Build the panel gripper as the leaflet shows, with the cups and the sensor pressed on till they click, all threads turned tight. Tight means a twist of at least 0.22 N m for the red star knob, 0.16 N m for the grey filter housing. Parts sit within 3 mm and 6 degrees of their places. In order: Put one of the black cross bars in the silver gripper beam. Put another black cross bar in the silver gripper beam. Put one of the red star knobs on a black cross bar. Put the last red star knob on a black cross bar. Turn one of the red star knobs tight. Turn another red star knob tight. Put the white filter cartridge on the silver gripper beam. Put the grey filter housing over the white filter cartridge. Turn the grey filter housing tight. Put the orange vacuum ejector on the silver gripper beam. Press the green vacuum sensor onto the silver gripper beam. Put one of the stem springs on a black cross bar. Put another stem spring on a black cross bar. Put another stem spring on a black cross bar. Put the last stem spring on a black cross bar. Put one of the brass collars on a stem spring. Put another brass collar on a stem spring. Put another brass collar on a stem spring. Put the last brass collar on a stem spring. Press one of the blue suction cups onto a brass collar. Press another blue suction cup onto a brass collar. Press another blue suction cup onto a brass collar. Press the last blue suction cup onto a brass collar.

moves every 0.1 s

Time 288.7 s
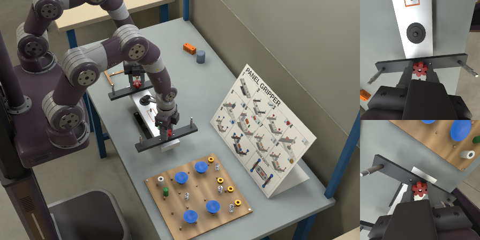C548 R484835542500600500451500413036e459714529 L451835609499600500401499490036e424714601

R500500499500550500500 L499499500500519500500
R500500499500541500500 L499499500500514500500
R500499499500533500500 L499499500500509500500
R500499499499525500500
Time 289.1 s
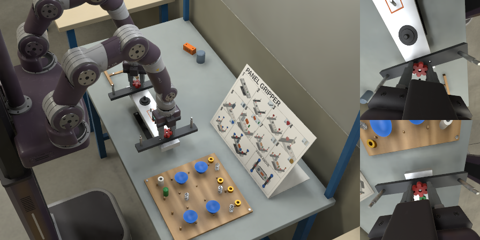C548 R484835542500600501411500454036e459714528 L451835609499600500400499510036e424714601

R500499499499519500500 L499499500500502500500
R500499499500514500500
R500499499500510500500
hold
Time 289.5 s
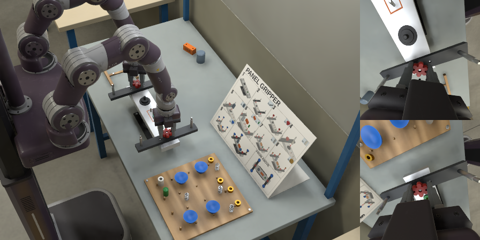C548 R484836542500600500402500478036e459714528 L451835609499600500401499511036e424714601

hold
L499499500500501500516
hold
hold
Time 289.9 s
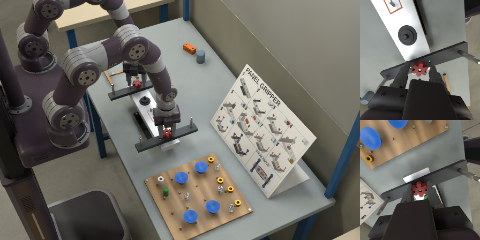C548 R484836542500600500402500479036e459714528 L451835609499600500401499512052e424714601

L500500499
R500499499500501500516 L500499499
L499494499
L498488499
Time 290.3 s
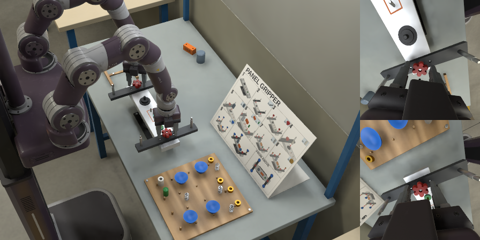C548 R485835542500600500402500480052e460714528 L451834609499600500401499512052e423713601

L497485501500496500500
L494485503500490500500
L489486506500485501500
L484487509500483501500
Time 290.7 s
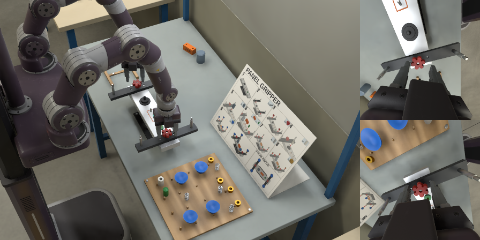C548 R484835542500600500402500480052e460714528 L448828611499600500400499499052e419708601

R499494500 L479490512500482500500
R499489500500499499500 L476492514500481500500
R498485498500495499500 L474494515500481500500
R498484496500491500500 L474495516500481500500
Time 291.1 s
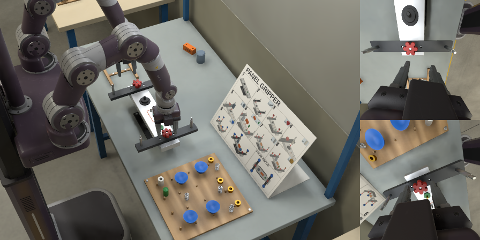C548 R484832542501600500403501477052e458710527 L439824616499600499404499471052e413703605

R499486491500487500500 L473495516500481501500
R498489486499484500500 L473496516500481501500
R497494481499482500500 L473496516500481501500
R496499478500482500484 L472496516501481501500
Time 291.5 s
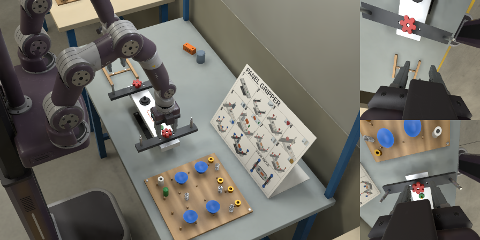C548 R484827538501600500409501459052e456706523 L429823623499600499415499448052e406701610

R497503475500482500500 L472496516501481500500
R496505472500482500500 L473496517501481500500
R495508471500482500500e510502486 L473496517500481501500e491498506
R495510470499482500500e507501493 L473496516500481501500e485496512
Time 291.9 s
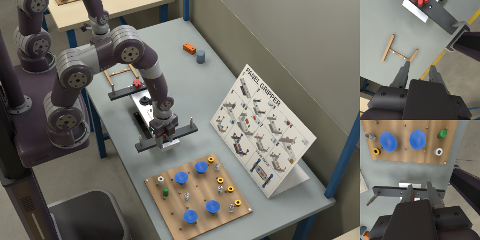C548 R482829525501600501426501433036e458706517 L416821631500600499436499423052e398698615

R496511469499482500500 L472497516500481501500
R496512469500482500500 L472497517501481501500
R495514468500482500500 L472496517501481500500
R495515469500482499500 L472496517501481500500
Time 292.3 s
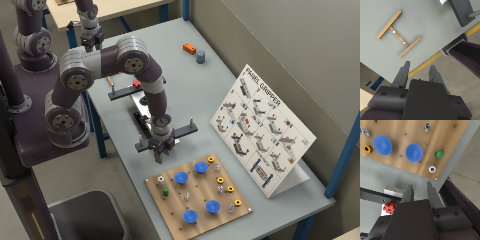C548 R481835512500600501447501415036e463710508 L404820638500600499461499408052e391697620

R496517472499484499500 L472496517500481501500
R497519475499486500500 L473496517500481501500
R497518483500490500500e507516488 L473496517500481501500
R498514491500494500500e500514493 L472496517501481501500e489501502
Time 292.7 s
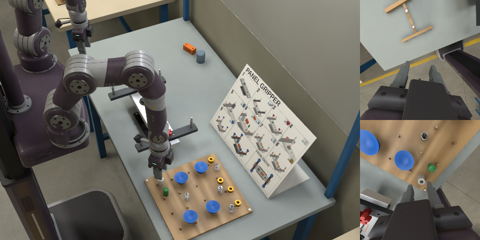C548 R479843501501600500466500406036e467717501 L393818645500600498489498401052e382696623

R499507497 L472496517501481501500e484498508
R499502499 L472496517500481500500
L472497518500482501500
L472498517500482501500
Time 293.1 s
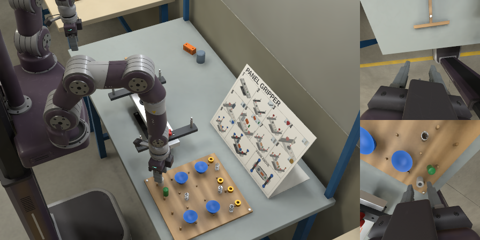C548 R479845501500600500468500405036e467719500 L383817651501600498514498401052e375696626

L475499515501482501500
L478501513501483501500
L484503510500488501500
L490504506500493500500
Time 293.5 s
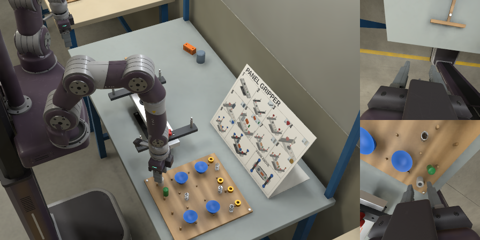C548 R479845501500600500468500405036e467719500 L373818658500600498540498409052e370697629

L495503502
L498501501501499501500
hold
hold
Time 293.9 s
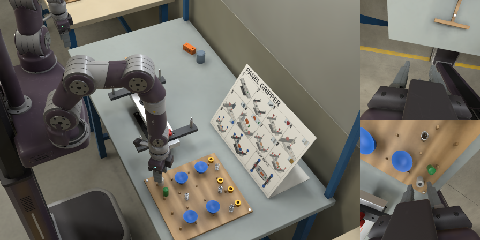C548 R479845501500600500468500405036e467719500 L372819659500600499543499410052e369698630

R500503499
R500508499
R499513499
R500516500
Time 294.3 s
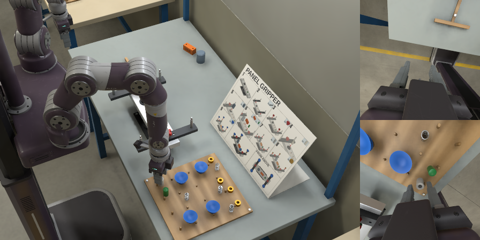C548 R479848501500600500468500405036e468722500 L372819659500600499543499410052e369698630

R499514500e501514500 Le500500501
R499510499
R499504499
hold
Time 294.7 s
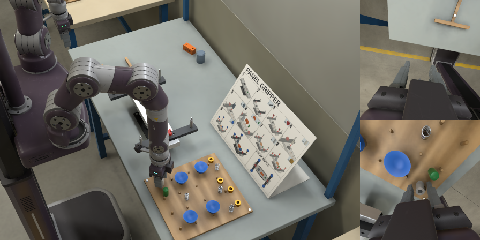C548 R479854501500600500468500405036e469727500 L372819659500600499543499410052e369698631

hold
R499500500500500500464
hold
hold
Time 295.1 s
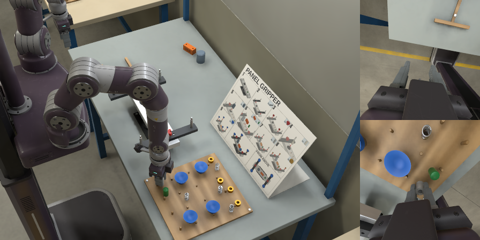C548 R479854501500600500468500405020e469727501 L372819659500600499543499410052e369698631

R500499499
R500498499
R499493499
R499485500500499499500
R499474503500496500500
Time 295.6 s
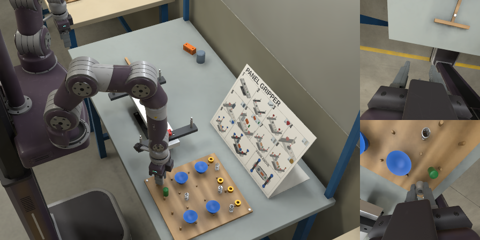C548 R479850501501600500468500405020e468724501 L372819659500600499543499410052e369698631

R498466509500494500500
R495464522500491500500
R491466535500488501500
R490474544500488501500
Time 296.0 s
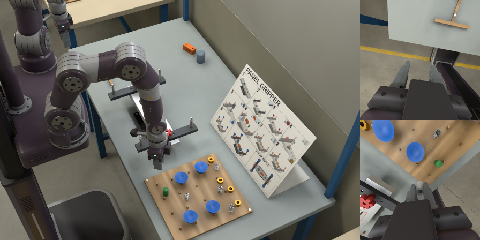C548 R477836510502600500481500402020e460710508 L372819659500600499543499410052e369698631

R489482550501489501500
R489487553501489501500
R489490553501490501500
R488492553501490501500
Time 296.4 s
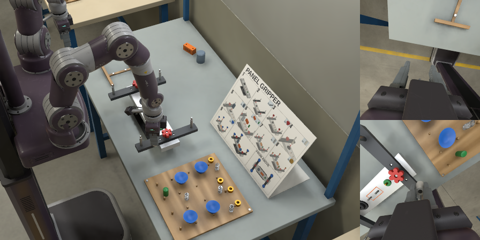C548 R473830532501600499497499400020e452706522 L372819659500600499543499410052e369698631

R488492553502490500500
R488492553502490500500
R488492553501490501500
R488493554501490501500
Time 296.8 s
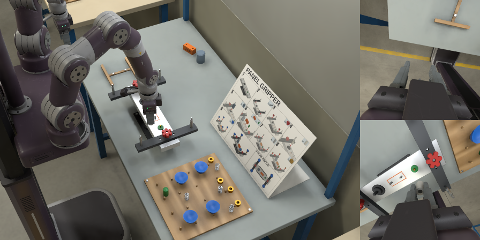C548 R468826555501600499512499401020e445706535 L372819659500600499543499410052e369698631

R489492554501490501500
R489492553501490501500
R488494552501490500500 L500499498
R489499549502491500500
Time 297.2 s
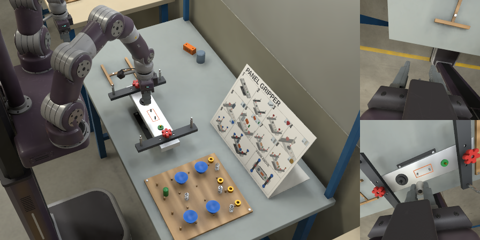C548 R463824578501600499526499404020e440708546 L372819659500600499543499410052e369698630

R490504543502492500500
R493509529501494500500
R497511514
R499508504501499501500
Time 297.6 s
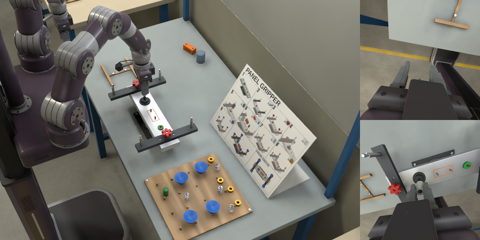C548 R461827592501600500534500406020e438715554 L372819659500600499543499410052e369698630

hold
hold
hold
R499499499
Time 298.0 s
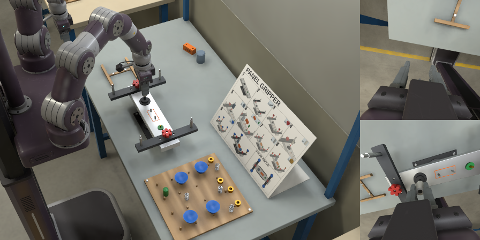C548 R461828592500600501535501406020e439715554 L372819659500600499543499410052e369698630

hold
hold
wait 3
R499501498
R499503498
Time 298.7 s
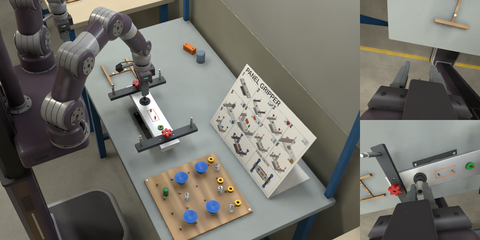C548 R460828592500600501535501406020e439715554 L372819659500600499543499410052e369698630

R499505498
R500505499
R500505499
R500505499
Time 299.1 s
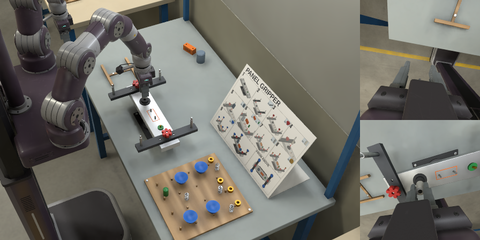C548 R460831592500600501535501406020e439717555 L372819659500600499543499410052e369698630

R499505499
R499504499
R500504499
R500505499
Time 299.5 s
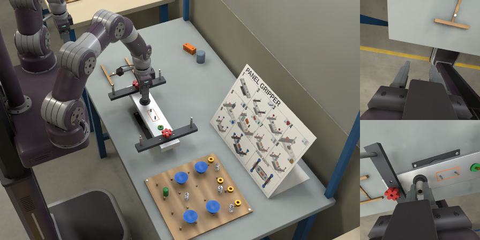C548 R460833592500600501535501406020e440719556 L372819659500600499543499410052e369698630

R500505498
R500504498
R499502499
hold
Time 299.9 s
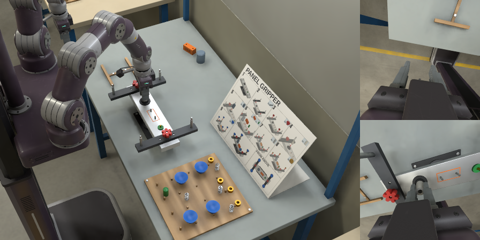C548 R460835592500600501535501406020e440720556 L372819659500600499543499410052e369698630

hold
R500499499
hold
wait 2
R500499499500500500513
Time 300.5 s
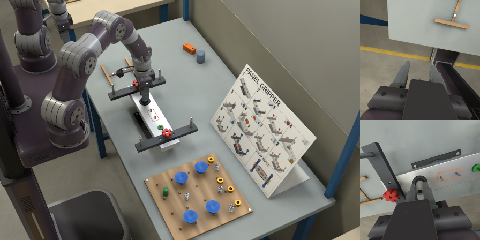C548 R460835592500600501535501406020e440720556 L372819659500600499543499410052e369698630

hold
hold
hold
hold
R499495499
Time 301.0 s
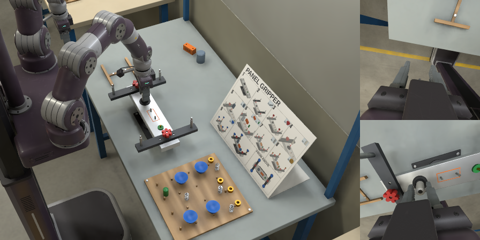C548 R461835592500600500535501406033e440720556 L372819659500600499543499410052e369698630

R499489498
R500480491
R500472480
R501472466
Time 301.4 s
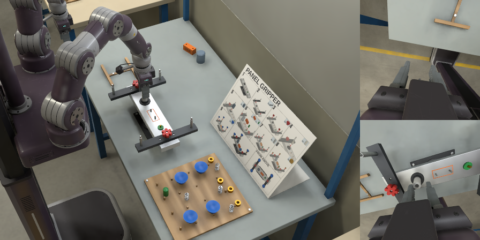C548 R461827588500600501535501406033e439713552 L372819659500600499543499410052e369698630

R502480454
R503489447
R503494445
R503497444
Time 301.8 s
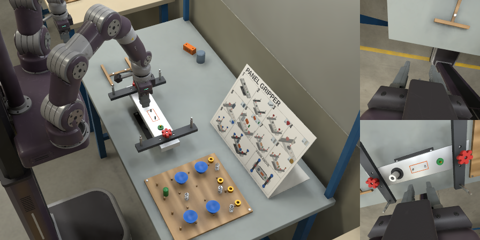C548 R462821567500600502535501406033e439703539 L372819659500600499543499410052e369698630

R503498444
R503498444499500499500
R503497444
R503497444
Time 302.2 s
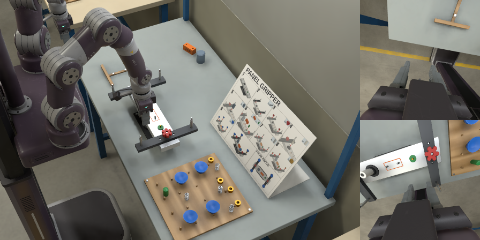C548 R464820544501600502535501406033e441698526 L372819659500600499543499410052e369698631

R503498444
R503498444
R502498444
R503498444
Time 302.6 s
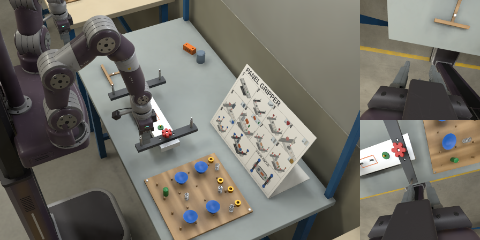C548 R465819521501600502535501406033e442695512 L372819659500600499543499410052e369698631

R503498444
R503498444
R503498444
R503498444
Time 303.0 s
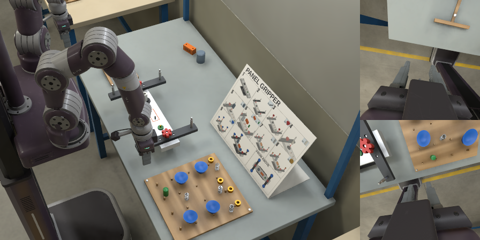C548 R467818497501600502535501406033e443694497 L372819659500600499543499410052e369698631

R503498444
R503498444
R503498444
R503499446
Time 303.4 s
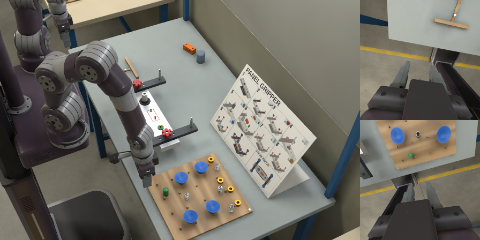C548 R468817477501600502535501406033e442695484 L372819658500600499543499410052e369698631

R502501451
R501504463
R501507477
R500506489
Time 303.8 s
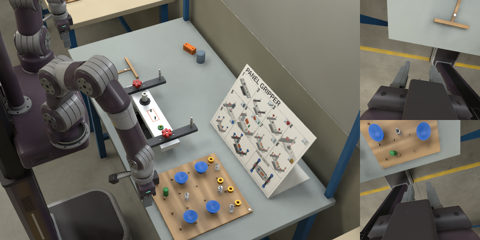C548 R469819458501600501535501406033e443698475 L372819658500600499543499410052e369698631

hold
hold
hold
hold
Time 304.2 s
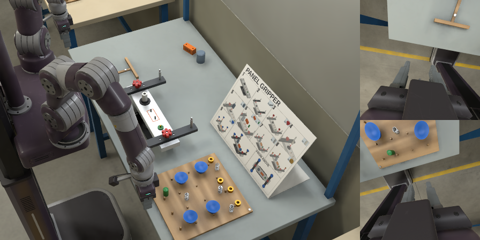C548 R469819457501600500535500406033e444699474 L372819658500600499543499410052e369698631

hold
R501500500
hold
hold
hold
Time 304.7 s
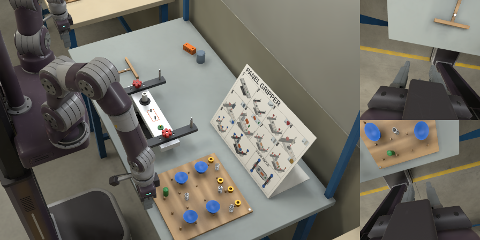C548 R469819457501600500535500406033e444699474 L372819658500600499543499410052e369698631

B501501499
B503508494
B508518485
B514530475
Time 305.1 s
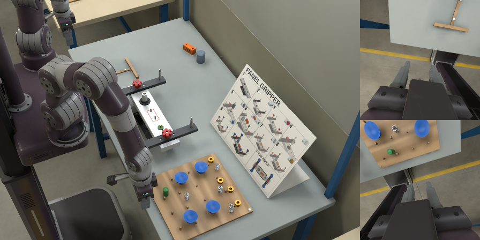C548 R467820459501600501532500405033e442699477 L375818663500600500540500409052e371698635

B519540467
B523547460
B526553455
B527557452
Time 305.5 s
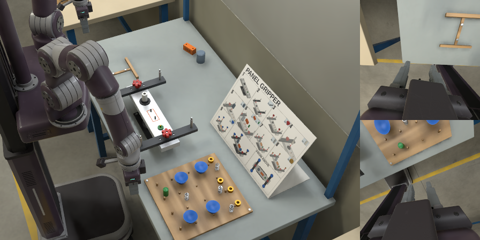C548 R457819473501600500520500402033e436699491 L392819687500600499529499404052e383698656

B528557452
B527555453
B525552456
B522546461
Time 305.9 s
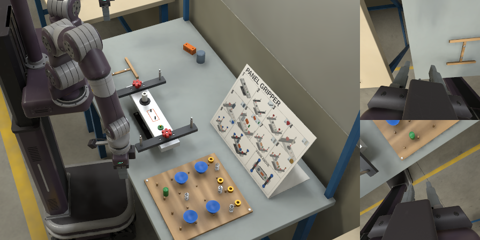C548 R449819488501600499506499400033e429699509 L413819709499600499515499401052e401698680

B518538468
B513528477
B508517486
hold
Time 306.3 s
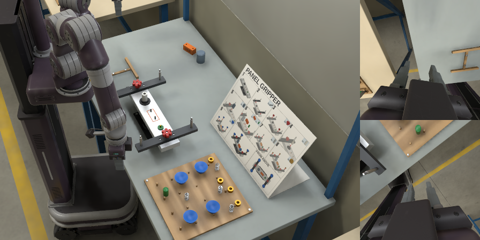C548 R446819495501600499500499400033e427699519 L424819718499600499509499400052e412698691

hold
R498500498
hold
hold
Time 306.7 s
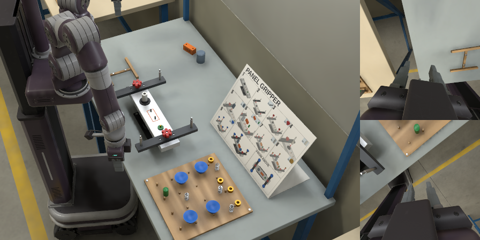C548 R445819494501600500500500400033e427699519 L424818717500600499509499400052e412698692

hold
hold
hold
L505500497500500500503
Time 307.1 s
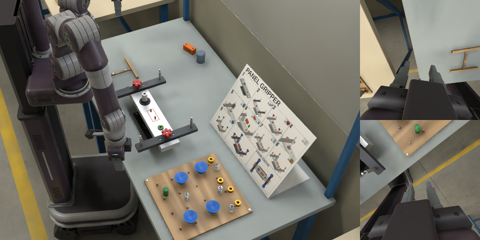C548 R445819494501600500500500400033e427699519 L424819717499600499509499400053e412698692

L513503494500499500500
L525506489500498500500
L536507485500498500500
L544508482500497499500
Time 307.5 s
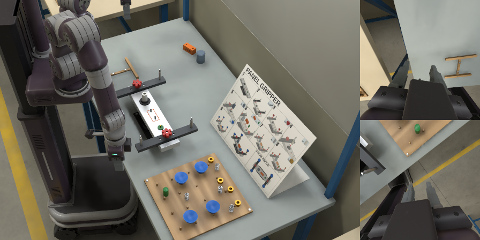C548 R445819495501600500500500400033e427699519 L436821712499600499512500401055e419700690

L547510479500497499500
L549510479500497499500
L549510479499497499500
L548510479499497499500
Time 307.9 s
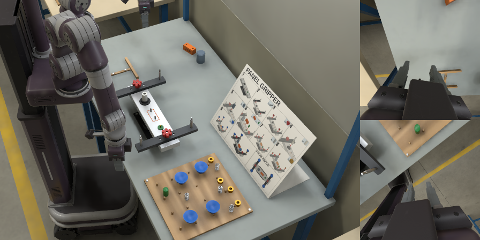C548 R446819494501600500500500400033e427699519 L457826703498600499517500401055e433705685

L549510479500497498500
L549510479500497498500
L549510479500497499500
L549509479499497499500
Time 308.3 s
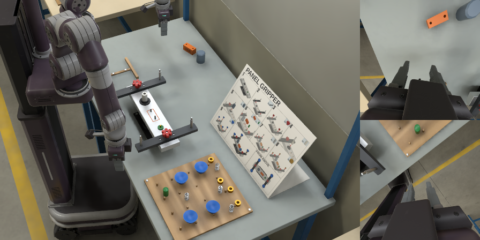C548 R446819494501600500500500400033e427699519 L478831694498600500521501402055e446713679

L549509479499497499500
L548510480500497498500
L549510480500497498500
L549509479499497499500
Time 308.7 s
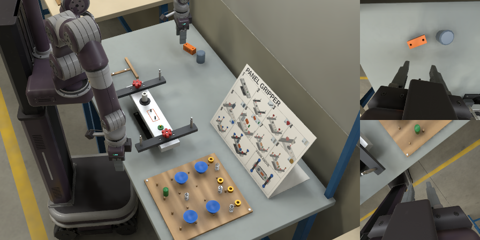C548 R446819494501600500500500400033e427699519 L499836685498600500526500403055e457723673

L548510479499497499500
L545511481500497498500
L539512484500497498500
L527511489
